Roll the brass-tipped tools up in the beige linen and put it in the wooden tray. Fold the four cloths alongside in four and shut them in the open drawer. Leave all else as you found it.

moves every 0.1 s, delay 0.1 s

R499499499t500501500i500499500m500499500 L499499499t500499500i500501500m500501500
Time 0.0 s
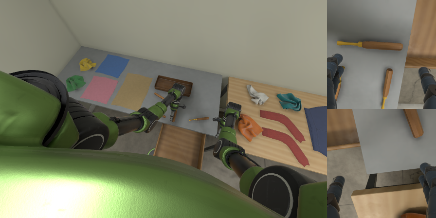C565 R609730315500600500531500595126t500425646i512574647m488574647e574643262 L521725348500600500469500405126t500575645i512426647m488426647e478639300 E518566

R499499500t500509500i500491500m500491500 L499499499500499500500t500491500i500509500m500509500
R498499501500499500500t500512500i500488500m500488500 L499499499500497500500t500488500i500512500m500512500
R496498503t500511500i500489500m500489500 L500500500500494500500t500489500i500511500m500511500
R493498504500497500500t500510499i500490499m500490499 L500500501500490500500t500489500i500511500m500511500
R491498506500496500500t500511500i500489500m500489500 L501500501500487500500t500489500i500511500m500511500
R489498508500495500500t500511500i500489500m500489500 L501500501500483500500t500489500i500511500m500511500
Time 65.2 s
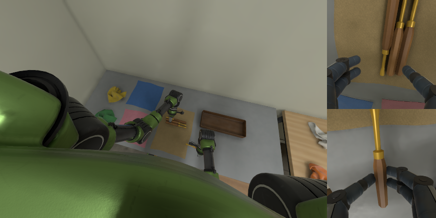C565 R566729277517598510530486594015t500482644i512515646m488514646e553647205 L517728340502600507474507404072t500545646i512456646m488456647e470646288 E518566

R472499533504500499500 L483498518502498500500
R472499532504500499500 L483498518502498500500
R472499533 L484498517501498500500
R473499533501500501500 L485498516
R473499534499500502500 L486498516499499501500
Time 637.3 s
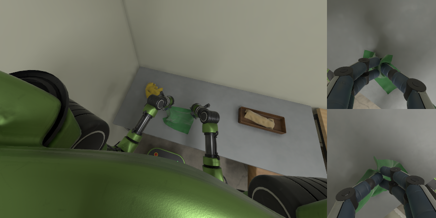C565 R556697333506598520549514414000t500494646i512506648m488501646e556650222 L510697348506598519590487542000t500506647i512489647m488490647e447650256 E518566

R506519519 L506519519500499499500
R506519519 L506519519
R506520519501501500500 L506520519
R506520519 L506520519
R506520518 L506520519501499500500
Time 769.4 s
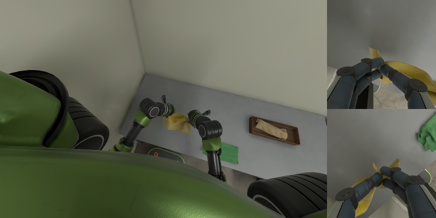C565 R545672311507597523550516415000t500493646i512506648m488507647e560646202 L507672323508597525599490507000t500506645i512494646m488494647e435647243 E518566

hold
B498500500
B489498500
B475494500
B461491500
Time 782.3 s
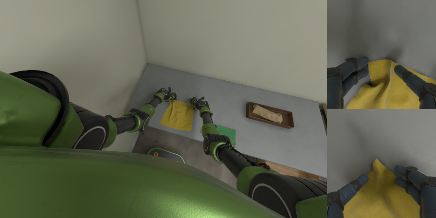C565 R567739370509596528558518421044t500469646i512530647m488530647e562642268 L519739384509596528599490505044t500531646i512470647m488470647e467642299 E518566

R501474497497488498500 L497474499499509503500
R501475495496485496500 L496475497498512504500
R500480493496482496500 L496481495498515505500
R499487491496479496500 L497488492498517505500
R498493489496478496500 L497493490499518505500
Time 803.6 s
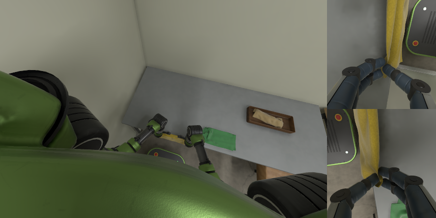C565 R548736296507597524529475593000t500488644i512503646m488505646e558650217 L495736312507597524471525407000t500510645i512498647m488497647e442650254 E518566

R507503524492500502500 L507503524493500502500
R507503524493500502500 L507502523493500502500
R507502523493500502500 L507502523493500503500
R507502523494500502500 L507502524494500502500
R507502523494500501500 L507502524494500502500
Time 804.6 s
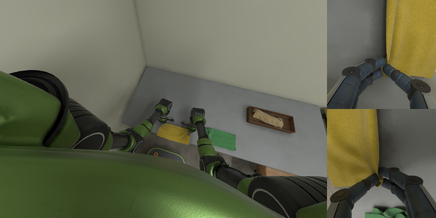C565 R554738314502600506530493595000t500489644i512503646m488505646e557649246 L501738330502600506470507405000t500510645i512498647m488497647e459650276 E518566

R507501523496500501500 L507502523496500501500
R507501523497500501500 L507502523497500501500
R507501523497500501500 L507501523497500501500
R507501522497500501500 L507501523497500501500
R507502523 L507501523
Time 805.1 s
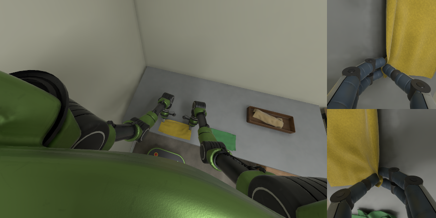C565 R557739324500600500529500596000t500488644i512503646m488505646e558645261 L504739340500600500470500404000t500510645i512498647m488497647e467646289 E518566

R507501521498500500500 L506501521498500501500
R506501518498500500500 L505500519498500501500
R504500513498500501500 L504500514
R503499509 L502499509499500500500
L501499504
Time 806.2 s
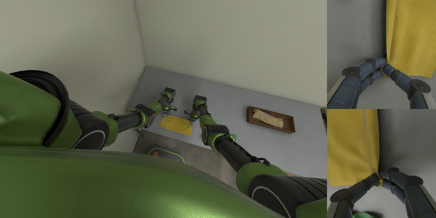C565 R560740333499600497530503595000t500488644i512503646m488505646e560636279 L506740349499600497470497405000t500510645i512498647m488497647e475638305 E518566

Rt500504498i500497498m500498498 Lt500495497i500505497m500503498
Rt500494500i500509500m500509500 Lt500505499i500492499m500491500
Rt500484501i500522501m500521501 Lt500517500i500477500m500478500
Rt500481501i500526500m500524501 Lt500520501i500476500m500475501
Rt500486501i500520500 Li500479500m500481500
Lm500490500
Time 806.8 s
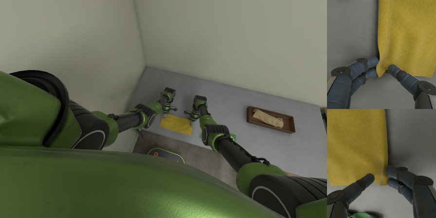C565 R560740333499600497530503595027t500476645i512520647m488521647e560636279 L506740349499600497470497405026t500523645i512482647m488480647e475638304 E518566

Ri500504500 Lt500503500i500494500
hold
hold
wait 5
R500497500 L500497500501500500500
R500494501502500499500 L500494501502500500500
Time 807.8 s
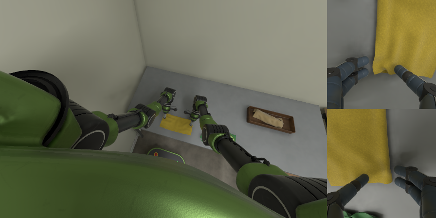C565 R560740333499600497530503595043t500469646i512530646m488530646e560636279 L506740349499600497470497405044t500531646i512471647m488470647e475638304 E518566

R501489502504501498500 L501488503504500499500
R501484502506502498500 L501484503506498498500
R501482500506508498500 L499481502506492498500
R501482497505514498500 L496481499505485499500
R502483493504519498500 L494483497504481500500
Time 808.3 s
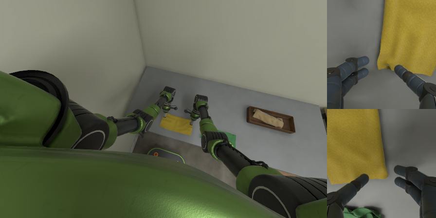C565 R560735334501600503534497594043t500469646i512530646m488530646e559641272 L507735351501600503475503403044t500531646i512471647m488470647e472642299 E518566

R503485490503522498500 L492485495504479500500
R504487487503522498500 L490487495504478500500
R505488485503522498500 L488488494503477500500
R505490483503522498500 L487490493503477500500
R506492483503523498500 L486492492503478500500
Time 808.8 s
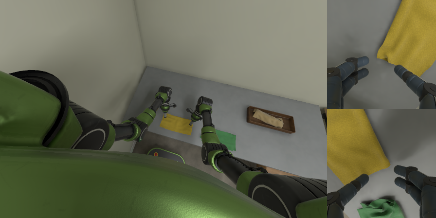C565 R562729330506600506561491579043t500469646i512530646m488530646e560646259 L503729349499600509506509401044t500531646i512471647m488470647e465646289 E518566

R506494483503523498500 L486494492504478500500
R506496484503522498500 L487496493503478500500
R506497485502522499500 L488498494502478500500
R505498487501522500500 L489499495501478499500
R505499488500522502500 L490499495499478498500
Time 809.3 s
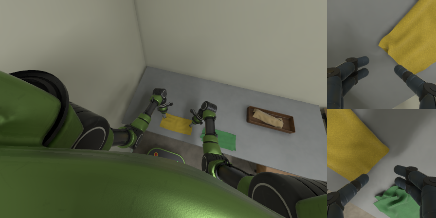C565 R565727324511599507583487554043t500469646i512530646m488530646e559649247 L498727347495599512537513408044t500531646i512471647m488470647e459649281 E518566

R505500488500522503500 L490499496499477498500
R505500488500522504500 L490499495498477498500
R505499488500523504500 L490499495498478497500
R505499488500523503500 L490499495498478497500
R505499488499522503500 L490500495498478497500
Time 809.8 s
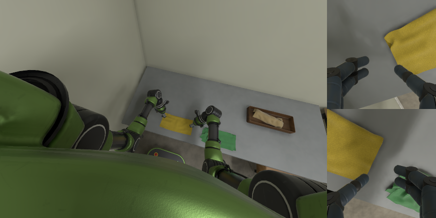C565 R567727319508600503597492522043t500469646i512530646m488530646e559650239 L493727345495600507568508427044t500531646i512471647m488470647e455650275 E518566

R505500489499522503500 L490500495498478497500
R506500489500522504500 L490500495497478497500
R506500489500522504500 L490499496497478497500
R506500489500522504500 L491499496498478498500
R505499490500520503500 L491500495498479498500
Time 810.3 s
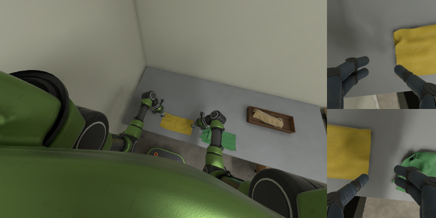C565 R569727314503600500599497490043t500469646i512530646m488530646e557651233 L489727344498600502588503452044t500531646i512471647m488470647e453651270 E518566

R504499491500518502500 L492500496499482498500
R503499493500514502500 L494499497499486498500
R502500495500510501500 L496499498499491499500
L498499499500495499500
hold
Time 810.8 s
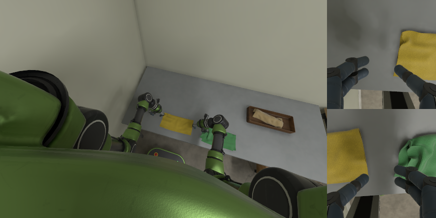C565 R571727312500600500596500471043t500469646i512530646m488530646e556651229 L487727343500600500595500469044t500531646i512471647m488470647e452651267 E518566

hold
L500500499500500500500
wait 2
R500499499 B500497500
B500487500
B500472500
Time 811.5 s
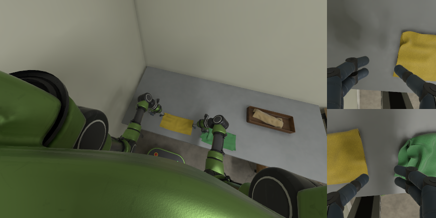C565 R571727312500600500595500470043t500469646i512530646m488530646e556651229 L487727343500600500596500471044t500531646i512471647m488470647e452651266 E518566

R504500498500500501500 B501459500
R506501497 B501450500
B501445500
B501444500
B501448500
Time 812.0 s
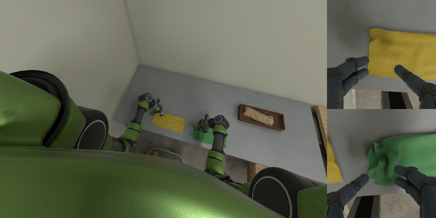C565 R571727312499600500595500470043t500469646i512530646m488530646e558651228 L487727343500600500596500470044t500531646i512471647m488470647e454651265 E518566

L496500500 B500456500
B500467500
B500481500
hold
hold
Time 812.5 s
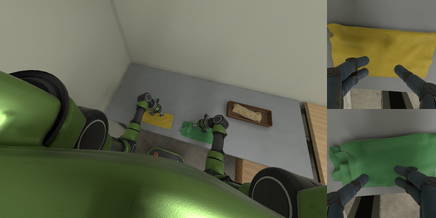C565 R569727312499600500595501470043t500469646i512530646m488530646e553651230 L485727343500600500596500471044t500531646i512471647m488470647e449651267 E518566

hold
hold
hold
hold
R502501498 L502500498
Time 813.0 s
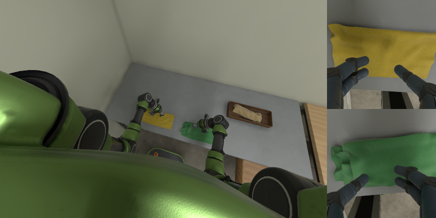C565 R571727312500600500595500470043t500469646i512530646m488530646e557651228 L487727343500600500596500470044t500531646i512471647m488470647e453651266 E518566

R501503498 L501503498
R500506498 L500506498
R501509497 L501509498500499500500
R502513497 L502512497
R503516496 L503515496
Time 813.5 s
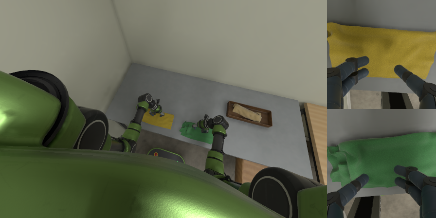C565 R571729311500600500596500470043t500469646i512530646m488530646e556651229 L487729342500600500596500471044t500531646i512471647m488470647e452651266 E518566

R503517496 L503516496
R502517496 L502517497501499500500
R501517497 L501517497
R500517498 L500518498500499500500
R500516498 L499516498
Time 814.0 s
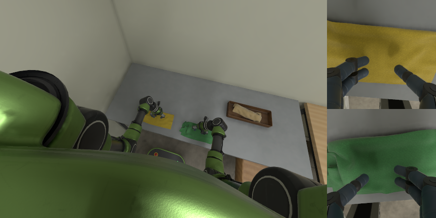C565 R572737310500600500595500470043t500469646i512530646m488530646e557651231 L488736341500600500596500472044t500531646i512471647m488470647e452651268 E518566

R500515499 L499514499
R500511499 L500511499
R500507499 L500507499
R500503499 L500504499
hold
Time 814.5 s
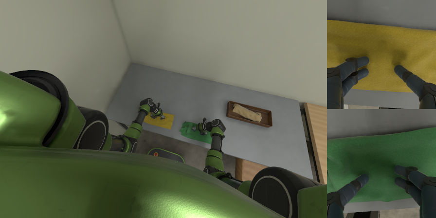C565 R572742310500600500595500470043t500469646i512530646m488530646e557651232 L488741341500600500596500472044t500531646i512471647m488470647e453651269 E518566

hold
hold
R500500499
R500501499 L500500499
R500502499 L500501499
R500503499 L500502499
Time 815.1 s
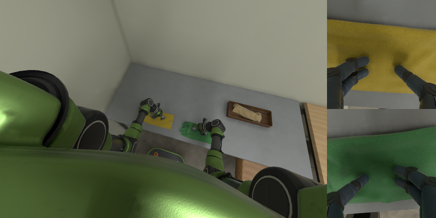C565 R572742310500600500595500470043t500469646i512530646m488530646e557651233 L488742341500600500596500472044t500531646i512471647m488470647e453651269 E518566

R499503499 L500503500
R499503499 L500503500
R499504499 L500503499
L500503499
Rt500499500
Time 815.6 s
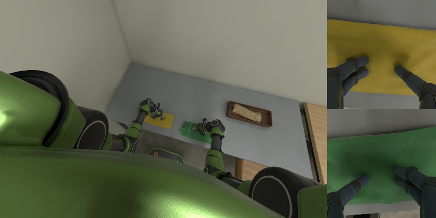C565 R572743310500600500595500470043t500470645i512530646m488530646e558651234 L489743342500600500596500472044t500531646i512471647m488470647e453651271 E518566

Li500499500
hold
Ri500500501
Rm500500501
R500503499t500504501i500496501m500496501 Lt500495500i500504500m500505500
Rt500504500i500495500
Rt500505500i500495500m500495500 Li500505500
R499503499t500505500i500495500m500494500 Lt500495500i500504500m500505500
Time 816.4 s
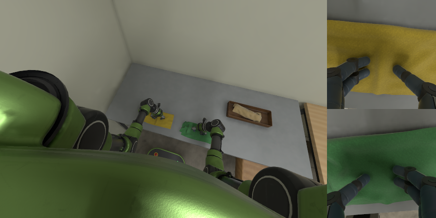C565 R573743311500600500595500470037t500472645i512526647m488527647e558651234 L489743342500600500596500472037t500527645i512473646m488474646e453651271 E518566

Rt500505500i500495500 Lt500495500i500504500m500505500
R499502498t500505500i500495500m500495500 Li500504500
Rt500505500i500495500m500495500 Lt500496500i500504500m500504500
Rt500504500i500495500m500495500 L499503498t500496500i500504500m500504500
Rt500504500i500495500m500495500 Lt500496500i500504500m500504500
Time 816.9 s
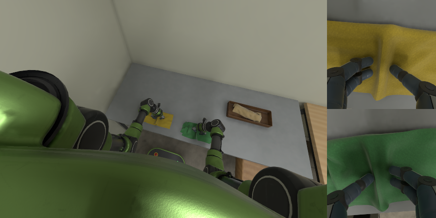C565 R572743310500600500595500470025t500479645i512521646m488521646e558651234 L489743342500600500596500472027t500522645i512478646m488479646e453650271 E518566

R499503498t500504500i500495500m500495500 Lt500496500i500504500m500504500
Rt500504500i500496500m500496500 Lt500496501i500504501m500504501
Rt500504500i500496500m500496500 Lt500496501i500504501m500504501
Rt500504500i500496500m500496500 Lt500496500i500504500m500504500
Rt500504500i500496500m500496500 Lt500495500i500505500m500505500
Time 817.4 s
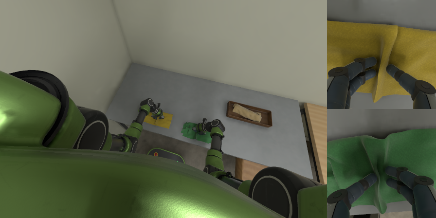C565 R572743311500600500595500470012t500484645i512514646m488514646e558651234 L489743342500600500596500472014t500516646i512484647m488485647e453650271 E518566

Rt500504500i500496500m500496500 Lt500495500i500505500m500505500
Rt500504500i500496500m500496500 Lt500495500i500505500m500505500
Rt500499500i500496500m500496500 Lt500501500i500505500m500505500
Rt500499500i500496500m500496500 L499503498i500505500m500505500
Ri500496500m500496500 Li500505500m500505500
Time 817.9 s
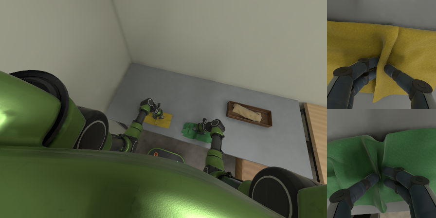C565 R572743311500600500595500470007t500486645i512510646m488510646e558651234 L489743342500600500596500472006t500513645i512490647m488490647e453650271 E518566

Ri500495500m500496500 Li500505500m500506500
Rm500496500 Li500506500m500506500
Ri500495500m500496500 Li500506500m500506500
Ri500496500m500496500 Li500506500m500506500
Ri500495500m500495500 L500503497t500496499i500503499m500503499
